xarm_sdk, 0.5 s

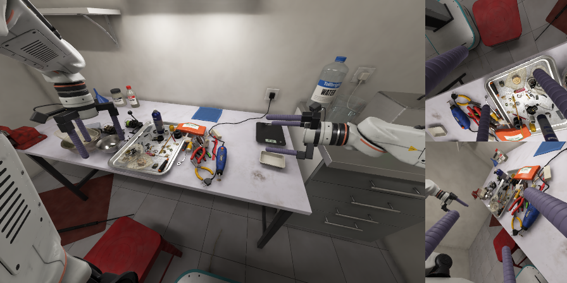R 562 -87 1026, 25 94 -25, 95 -29 -13, 116. L 393 465 1002, -16 -5 -99, 22 97 -9, 116. Camera 136 19 1312, 74 17 -65, 23 -97 0
right.set_servo_cartesian([562.5, -86.7, 1026.4, -152.0, -73.8, 46.1])
right.set_gripper_position(850)
left.set_servo_cartesian([393.5, 464.7, 1002.3, -174.9, -8.5, 166.4])
left.set_gripper_position(850)

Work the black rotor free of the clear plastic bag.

right.set_servo_cartesian([562.3, -86.6, 1026.5, -152.2, -73.8, 46.3])
left.set_servo_cartesian([399.4, 462.0, 965.0, -168.0, -13.0, 150.5])
